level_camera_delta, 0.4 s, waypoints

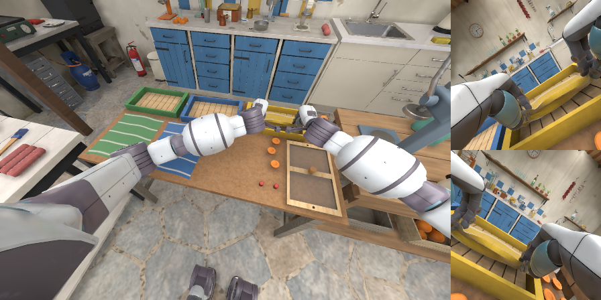R 357 533 545, 11 90 41, 24 -43 87, 0, tips 21 48 154, 32 62 155, 5 60 154. L 173 537 591, 11 91 40, -24 42 -88, 0, tips 21 -53 151, 31 -70 154, 6 -69 151. Base. Head 15 54. Camera 596, 0 81 58, 100 0 0

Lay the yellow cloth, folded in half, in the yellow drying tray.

R499502495500500499500t503530487i496480491m501492495 L499502495500500500500t504480491i498518493m500501500 B499500500
